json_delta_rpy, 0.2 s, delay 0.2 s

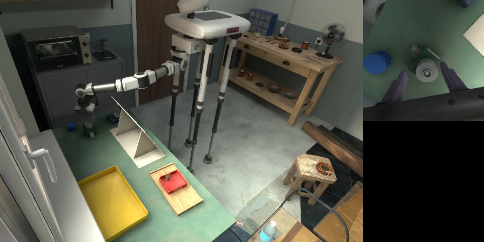R 920 -93 105, -1 0 -100, -76 65 1, 66. Base. Camera 1295 1165 1039, -56 -57 -59, -75 65 9

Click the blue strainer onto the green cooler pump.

{"arm": {"position": {"x": 0.2, "y": -9.7, "z": 0.5}, "rotation": {"roll": 0.1, "pitch": 0.0, "yaw": 18.7}, "grip": 0.62}}
